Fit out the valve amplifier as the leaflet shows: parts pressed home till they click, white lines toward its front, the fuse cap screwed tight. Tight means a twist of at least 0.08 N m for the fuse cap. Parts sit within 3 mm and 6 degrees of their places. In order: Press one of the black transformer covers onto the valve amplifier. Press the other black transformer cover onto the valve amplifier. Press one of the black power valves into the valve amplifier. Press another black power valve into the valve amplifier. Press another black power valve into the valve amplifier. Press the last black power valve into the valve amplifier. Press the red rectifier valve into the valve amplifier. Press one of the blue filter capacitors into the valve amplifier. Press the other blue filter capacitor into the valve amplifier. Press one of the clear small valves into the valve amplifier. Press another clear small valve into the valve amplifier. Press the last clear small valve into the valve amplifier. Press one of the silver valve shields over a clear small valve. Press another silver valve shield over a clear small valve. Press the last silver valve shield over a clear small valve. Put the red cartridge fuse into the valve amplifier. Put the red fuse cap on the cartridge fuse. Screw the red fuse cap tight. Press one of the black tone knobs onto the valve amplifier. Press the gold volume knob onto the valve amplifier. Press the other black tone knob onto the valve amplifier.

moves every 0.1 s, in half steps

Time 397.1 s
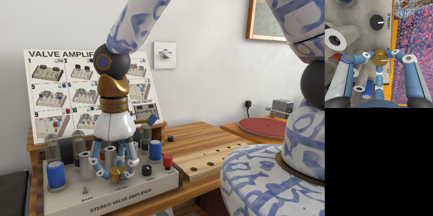C514 R475566356500600500491500400029t500480645i520513646m481513646e531442338

R503512497
R503514497
R501516497
R501518497
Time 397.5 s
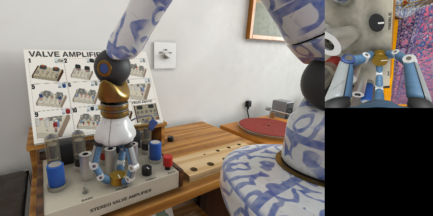C514 R475569356500600500491500400029t500480645i520513645m481513645e530444339

R503518497
R503520497
R502524495t500527484i465479475m534479475
hold
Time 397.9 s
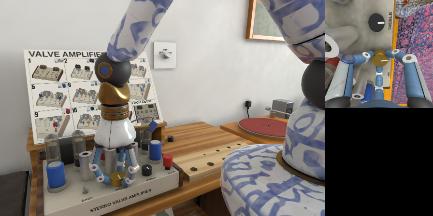C514 R475570356500600500491500400029t500480645i520513645m481512645e529444339

R503522497
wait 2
R503506497
R503494497
R503492497
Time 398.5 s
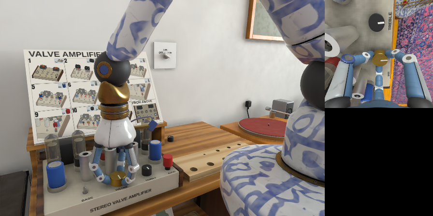C514 R475569356500600500491500400029t500479645i521512646m481512645e529444339

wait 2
R503498497t500522488i472484482m527484482
R503500497t500508497i490494496m510494496
Rt500499500i500500501m500500501
Rt500499500i501501500m499500500
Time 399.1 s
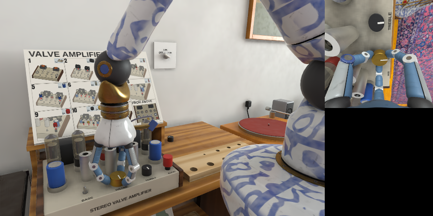C514 R475569356500600500491500400034t500477646i522513647m479513646e529444339

Rt500499500i501501500m499501500
R501502497t500499499i501501499m499501499
Rt500498499i502501499m499501499
Rt500498499m499501499
Rm499501500
Rt500498501i501500501m499501501
Rt500498501m498501501
Rt500497501
Rt500498501m498500501
hold
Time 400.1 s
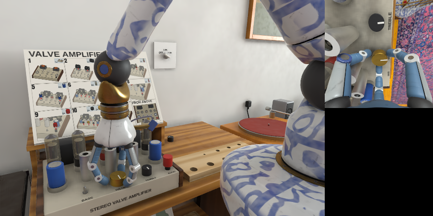C514 R475569356500600500491500400043t500471647i525514647m474515647e529444339

Ri501500500
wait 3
R503490497
R503472497t500503500i497499500m503498500
R503452497t500503499i496498499m505497498
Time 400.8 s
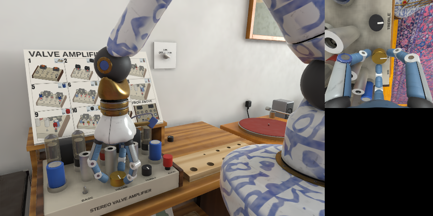C514 R475567356500600500491500400043t500471647i526515647m474515647e531442339

R502438499t500513496i484491494m517491493e518488508
R512438508t500501500i499499500m501499500
R528446521500504500500t500508497i490494496m510494496
R548460538500508500500t500496502i505503503m494504503
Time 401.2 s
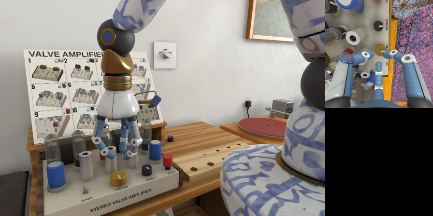C514 R478553359499600500490500400025t500478645i518510645m483510644e541436338

R563474554500512500500m495503502
R574490563500518500500
R579502565500524500500t500498501i503502501
R581508564501526502500
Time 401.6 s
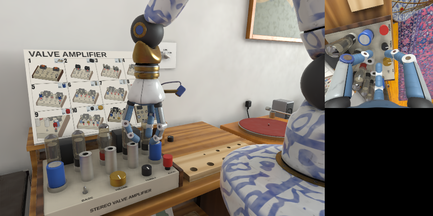C514 R493550372498600499477499403033t500476646i521512646m479512646e552432343

R580508567499526503500
R580508567498526501500
R580508567500526500500e491508532
R576508568501526502500e484510535
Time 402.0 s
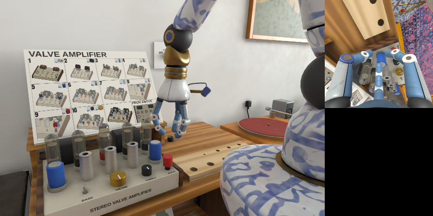C514 R510552388496600498458497409034t500475647i521512647m478512646e559430347

R573508572500528500500
R569510578498528501500
R562510581498526501500
R550510583500526500500
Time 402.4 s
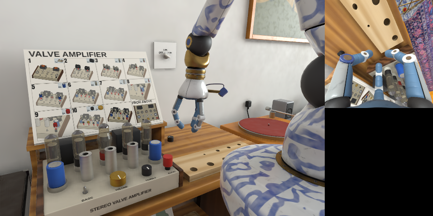C514 R525554405494600497440494420034t500475647i521512647m478512646e559431354

R538512586501526502500
R520514585501524502500
R501514582498522501500
R476512577498522501500e437558574
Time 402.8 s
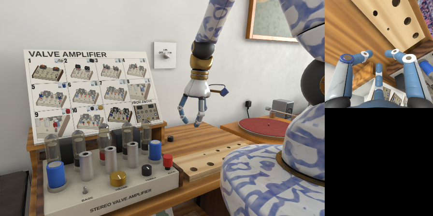C514 R529557425492600497427492432034t500475647i521512647m478513646e554436366

R458514576501524502500e434566571
R446520574501522502500e435574572
R442526574499520503500e438582575
R446540563499516503500
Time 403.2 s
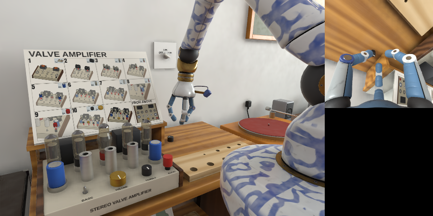C514 R518561442491600496417491446034t500475647i521513647m478513646e543447377

R457552548501510502500
R473556529503506503500
R488554512
R496540502
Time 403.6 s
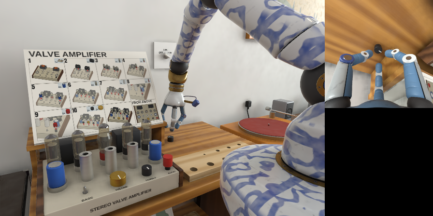C514 R511572450490599497414490450034t500475647i521513647m478513646e538458386

R498526496
R500512496
R502506495500500500500
hold
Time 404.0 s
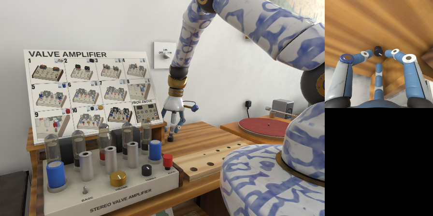C514 R511576450490599497414490450034t500475647i521513647m478513646e537460387

hold
hold
R501510497500504500500
R501518497500506500500
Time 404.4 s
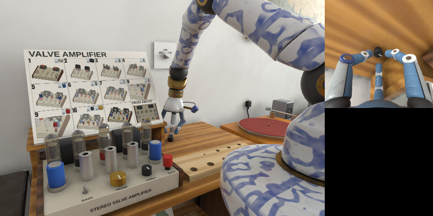C514 R511577450490599497413490451034t500475647i521513647m478513646e537460387

R502522499
R502520499
R501520497
R500518496t500503500i498499500m502499500
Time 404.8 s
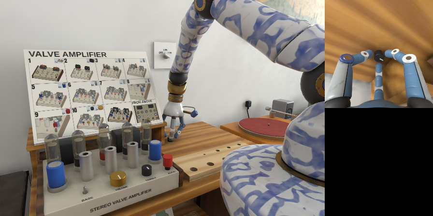C514 R511582450490599497413490452034t500475647i521513647m478513646e536463389

R501510497t500505500i496497500m504498500
R503504497t500505500
R503502497t500505500i496497500m504498500
Rt500505500i495498500m504498500
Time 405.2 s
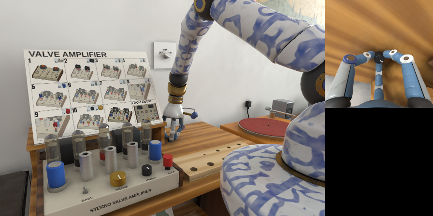C514 R511583450490599497413490452024t500481647i518510647m482511647e536464390

Rt500501500i495498500m504497500
R501502497t500508496i488494494m511493495
Rt500518490i478487485m522487486
Rt500525485i470482476m530483477
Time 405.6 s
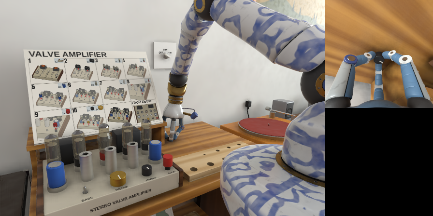C514 R511583450490599497413490452019t500483646i515509646m484508646e536464390

R503498497i472483479
R504490498m528486480
R504482498
R511476500e491520510
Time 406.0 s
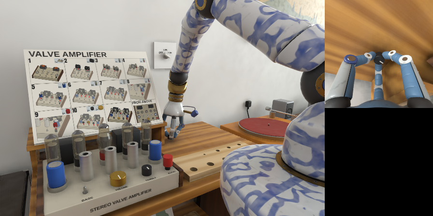C514 R511580450490599497413490452018t500484645i515509646m484508645e536463389

R519478503
R520498502
R523518503
R515524500i473482479m528487481
